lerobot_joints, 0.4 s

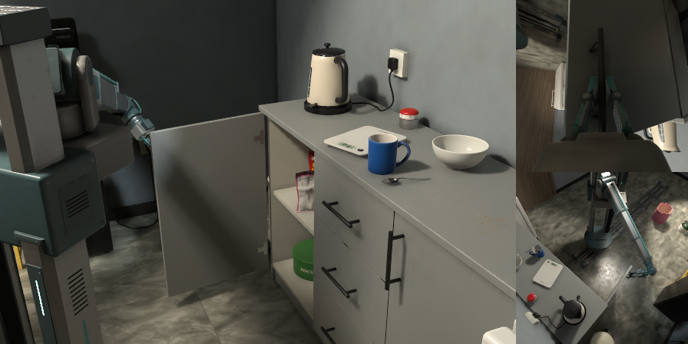R joints -31 69 254 207 -36 -98 129, 780 279 240, -5 -71 -70, 100 -7 0, 11. Torso joints 668. Base. Camera -828 -956 1004, 82 42 -39, 45 -89 -3
{"j1.pos": -30.7, "j2.pos": 69.4, "j3.pos": 254.1, "j4.pos": 207.5, "j5.pos": -36.1, "j6.pos": -97.6, "j7.pos": 129.0, "grip.pos": 12, "t1.pos": 667.9, "forward.pos": 0.0, "left.pos": 0.0, "turn_left.pos": 0.0}

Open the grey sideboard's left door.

{"j1.pos": -30.7, "j2.pos": 69.4, "j3.pos": 255.0, "j4.pos": 208.4, "j5.pos": -36.3, "j6.pos": -97.4, "j7.pos": 128.6, "grip.pos": 0, "t1.pos": 667.9, "forward.pos": -0.1, "left.pos": 0.1, "turn_left.pos": 0.0}
